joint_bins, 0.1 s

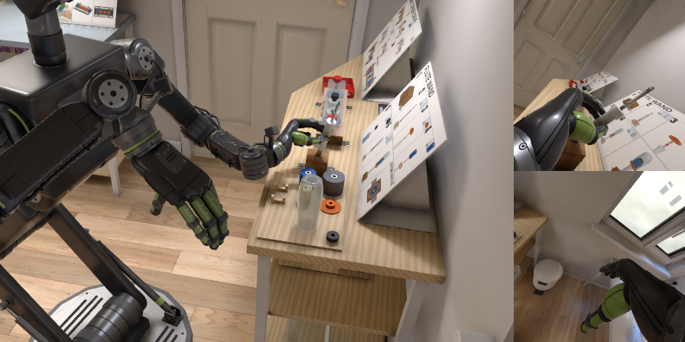R joints 104 53 -70 115 -102 97 -121, 461 -205 1106, 0 0 -100, 100 0 0, 96, tips 15 -12 123, 21 106 124, 4 106 125, -13 107 122, -28 104 102. L joints 15 33 -29 107 -59 -101 150, 491 418 928, 84 53 -12, 49 -83 -26, 15, tips 15 -33 124, 23 -64 125, 6 -63 125, -10 -43 56, -22 -42 51. Torso joints 364. Base. Camera 785 -693 1623, -32 74 -59, 91 42 3

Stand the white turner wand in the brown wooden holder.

128 128 128 128 128 128 128 255 128 128 128 128 128 128 128 128 128 128 128 128 128 128 128 125 125 132 129 126 131 132 2 128 128 128 128 128 128 128 128 128 128 128 128 128 128 128 128 128 128 128
